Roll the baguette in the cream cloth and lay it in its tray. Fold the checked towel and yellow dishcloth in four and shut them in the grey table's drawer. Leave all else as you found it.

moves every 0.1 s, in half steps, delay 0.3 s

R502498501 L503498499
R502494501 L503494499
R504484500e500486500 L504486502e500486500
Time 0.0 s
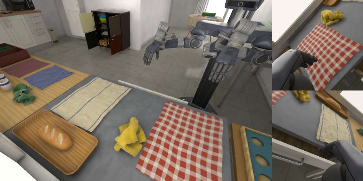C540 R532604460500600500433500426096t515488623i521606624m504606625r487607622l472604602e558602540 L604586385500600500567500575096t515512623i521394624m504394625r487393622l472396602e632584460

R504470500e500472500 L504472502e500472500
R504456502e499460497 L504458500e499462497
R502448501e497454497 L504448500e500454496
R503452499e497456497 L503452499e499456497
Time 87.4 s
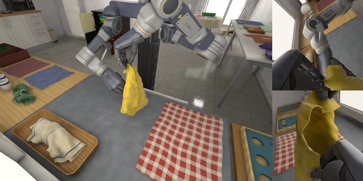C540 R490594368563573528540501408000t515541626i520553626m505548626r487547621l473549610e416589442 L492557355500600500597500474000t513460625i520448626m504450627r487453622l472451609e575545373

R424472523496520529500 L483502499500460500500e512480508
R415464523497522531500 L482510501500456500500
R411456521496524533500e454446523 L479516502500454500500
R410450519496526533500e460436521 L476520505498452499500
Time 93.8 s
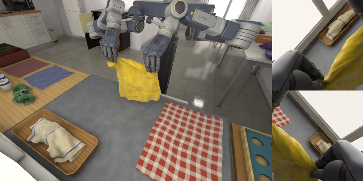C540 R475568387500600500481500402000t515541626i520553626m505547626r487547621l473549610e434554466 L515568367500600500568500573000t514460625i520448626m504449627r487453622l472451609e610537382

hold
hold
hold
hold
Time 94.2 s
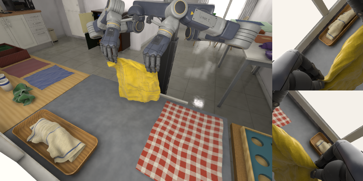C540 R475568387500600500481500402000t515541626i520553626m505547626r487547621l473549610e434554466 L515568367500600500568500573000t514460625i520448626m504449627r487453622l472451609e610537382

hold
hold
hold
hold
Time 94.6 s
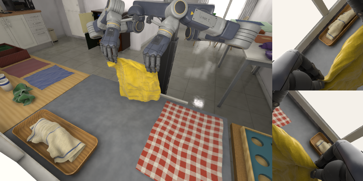C540 R475568387500600500481500402000t515541626i520553626m505547626r487547621l473549610e434554466 L515568367500600500568500573000t514460625i520448626m504449627r487453622l472451609e610537382

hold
R495510496 L495510496
R489526491 L490526489
R479546479 L479548479
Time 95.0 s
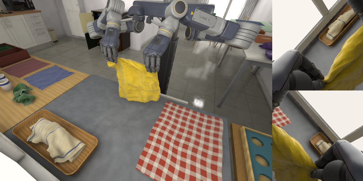C540 R475568387500600500481500402000t515541626i520553626m505547626r487547621l473549610e434554466 L515568367500600500568500573000t514460625i520448626m504449627r487453622l472451609e610537382

R472564474 L472564474
R474572480 L474572480e484532493
R484570493 L484570491
R500558515e497534521 L500558515
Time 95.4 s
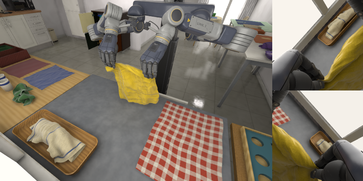C540 R471576384500600500481500402000t515541626i520553626m505547626r487547621l473549610e434557466 L512576363500600500568500573000t514460625i520448626m504449627r487453622l472451609e608541381

R517546536e494530528 L516546538
R527536552e492528532 L527536552
R530532560e494530532 L530534560
R529534562e496528533 L532536561
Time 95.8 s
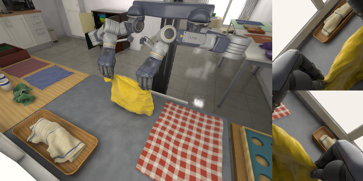C540 R469590384500600501481501402000t515541626i520553626m505547626r487547621l473549610e433567470 L509590363500600500568500573000t514460625i520448626m504449627r487453622l472451609e606548380

R530540560e498530534 L530540560
R529542557e500532533 L529542557
R528542554e500532533 L528542554
R527542552e503530532 L527542552
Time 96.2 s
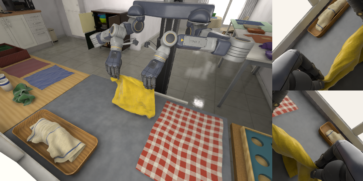C540 R475598396500600500481500402000t515541626i520553626m505547626r487547621l473549610e432573478 L516598375500600500568500573000t514460625i520448626m504449627r487453622l472451609e612551381

R524540548e502530534 L525542546
R520538544 L522538543
R518534539 L519534540
R515524529 L514524528
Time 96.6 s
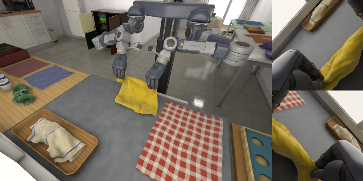C540 R481608408500600500481500402000t515541626i520553626m505547626r487547621l473549610e432580485 L522608387500600500568500573000t514460625i520448626m504449627r487453622l472451609e615556382

R511514518 L510514518
R505508509 L507506510
L503502503
hold
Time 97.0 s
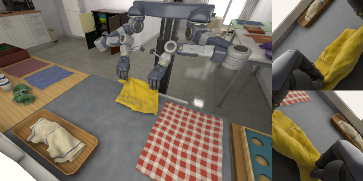C540 R485614415500600500481500402000t515541626i520553626m505547626r487547621l473549610e433586491 L525614394500600500568500573000t514460625i520448626m504449627r487453622l472451609e617561383

R501498503
hold
R505496509503500499500 L503498503501500498500
R509492515508500497500 L504498506503500497500
R515488524514500493500 L503496508508500497500
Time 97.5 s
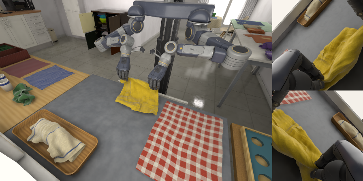C540 R485615415500600500481500402000t515541626i520553626m505547626r487547621l473549610e434586492 L526615394500600500568500573000t514460625i520448626m504449627r487453622l472451609e617562383

R518484532518500490500 L504494511511500496500
R521482536520500489500e496484480 L505492513511500496500
R521484536519500491500i500484494 L504492515509500495500
R518488528516500494500 L504494511506500496500
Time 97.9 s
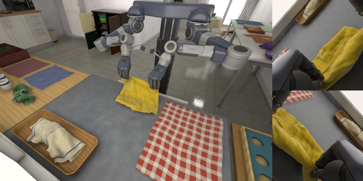C540 R487614418503600506481506402000t515541626i520553626m505547626r487547621l473549610e434586490 L526615395502600503568496573000t514460625i520448626m504449627r487453622l472451609e617561383

R511492518511500494500 L504496506505500498500e500492500
R507496510
R502498505 L501498503
hold
